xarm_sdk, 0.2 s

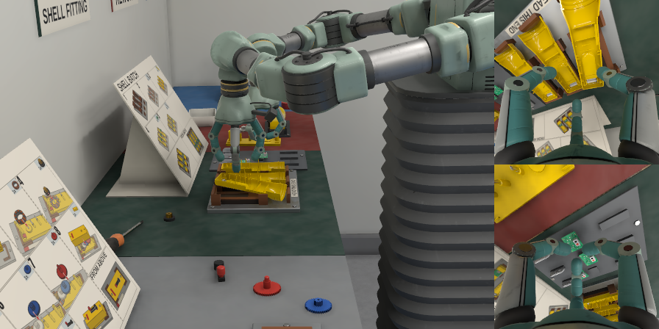R 501 -288 48, 0 0 -100, -50 87 0, 20, tips 0 -18 133, 16 9 133, -15 9 133. L 548 31 93, 0 -8 -100, -1 100 -8, 70, tips 0 43 147, 37 -22 147, -38 -21 147. Base. Camera 457 1388 519, 5 -95 -31, -100 -4 -3
right.set_servo_cartesian([501.1, -288.3, 47.9, -179.9, 0.0, -150.2])
right.set_gripper_position(118)
right.move_thumb(0.0, -17.9, 132.9)
right.move_index(15.5, 8.8, 132.9)
right.move_middle(-15.5, 9.0, 132.7)
left.set_servo_cartesian([548.0, 30.7, 93.3, -175.7, 0.1, -179.6])
left.set_gripper_position(420)
left.move_thumb(0.0, 43.1, 146.8)
left.move_index(37.1, -21.7, 147.0)
left.move_middle(-37.8, -21.1, 147.1)
base.move(0.0, 0.0, 0.0)

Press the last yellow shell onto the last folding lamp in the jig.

right.set_servo_cartesian([501.1, -288.2, 47.9, -179.9, 0.0, -150.2])
right.set_gripper_position(117)
right.move_thumb(0.0, -18.1, 132.3)
right.move_index(15.6, 8.8, 133.0)
right.move_middle(-15.4, 8.9, 132.8)
left.set_servo_cartesian([542.4, 40.7, 94.0, -180.0, 0.0, -179.6])
left.set_gripper_position(422)
left.move_thumb(0.0, 43.4, 146.7)
left.move_index(36.8, -21.6, 147.0)
left.move_middle(-37.8, -21.2, 147.0)
